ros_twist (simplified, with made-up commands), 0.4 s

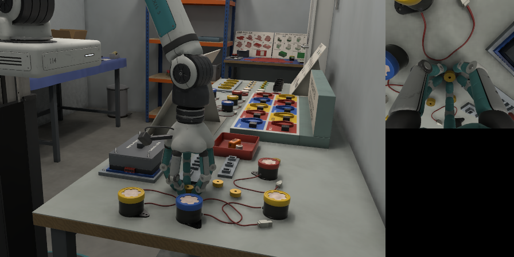R 562 -159 816, 0 0 -100, 28 96 0, 32, tips 0 -24 146, 23 -7 147, 14 20 147, -15 20 147, -24 -8 147. Base. Camera 758 -904 1168, -24 93 -28, 97 26 4

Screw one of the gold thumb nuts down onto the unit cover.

twist: {linear: {x: 0.000, y: 0.000, z: 0.000}, angular: {x: 0.00, y: 0.00, z: 0.00}}
gripper: {position: 0.007}
thumb: {thumb_x: 0.000, thumb_y: 0.010, thumb_z: 0.003}
index: {index_x: -0.013, index_y: 0.005, index_z: -0.002}
middle: {middle_x: -0.008, middle_y: -0.010, middle_z: -0.002}
ring: {ring_x: 0.009, ring_y: -0.011, ring_z: -0.002}
little: {little_x: 0.013, little_y: 0.005, little_z: -0.002}
cmd_vel: {linear: {x: 0.000, y: 0.000}, angular: {z: 0.000}}
